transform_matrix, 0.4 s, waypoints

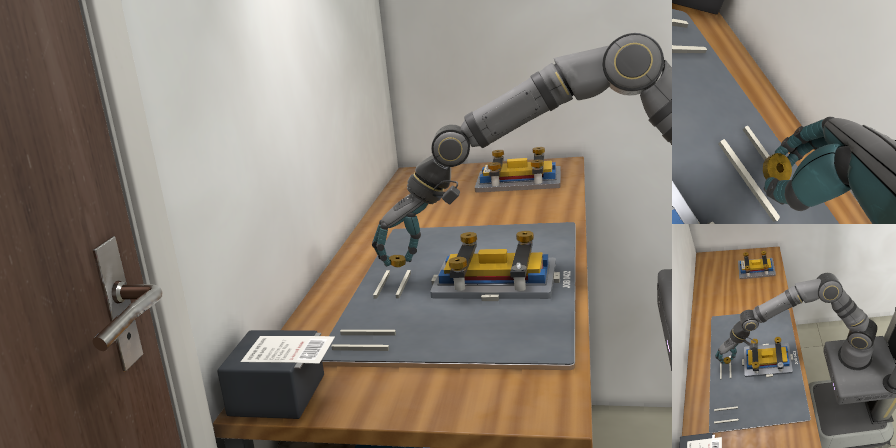R 604 -6 823, -1 -1 -100, 98 19 -1, 24, tips 13 31 103, 20 67 105, 5 67 105. Base. Camera 285 1287 1338, 30 -90 -31, -95 -27 -14
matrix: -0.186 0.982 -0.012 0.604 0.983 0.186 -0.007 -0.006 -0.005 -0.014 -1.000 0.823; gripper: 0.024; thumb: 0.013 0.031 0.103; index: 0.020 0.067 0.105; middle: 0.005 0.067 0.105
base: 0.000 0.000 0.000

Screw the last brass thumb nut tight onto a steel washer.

matrix: -0.801 0.599 0.000 0.545 0.599 0.801 0.002 0.009 0.002 0.002 -1.000 0.853; gripper: 0.009; thumb: 0.014 0.041 0.100; index: 0.019 0.060 0.104; middle: 0.006 0.061 0.104
